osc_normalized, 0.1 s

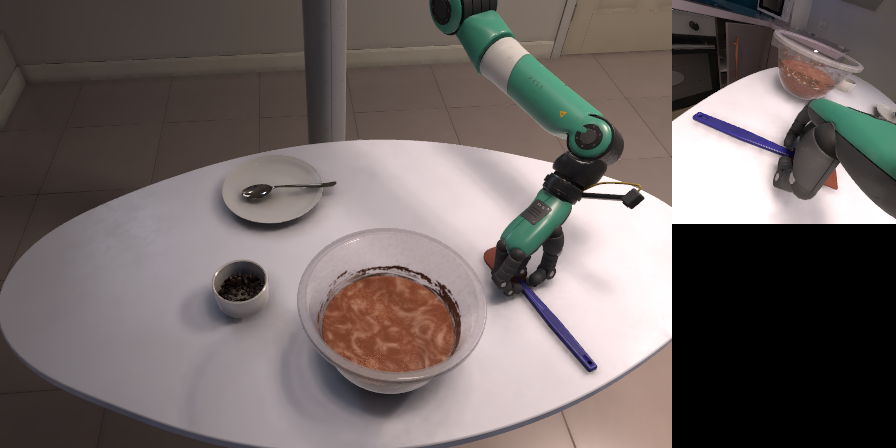R 795 -208 2, 22 -8 -97, -19 -98 4, 8, tips 24 37 133, 26 77 135, 9 55 92. Camera 1110 -813 787, -57 39 -72, 57 82 0

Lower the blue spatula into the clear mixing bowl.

[-0.055, 0.013, -0.004, 0.005, 0.026, -0.002, 0.87, 0.000, 0.000, 0.000, 0.000, 0.000, 0.000, 0.000, 0.000, 0.000]
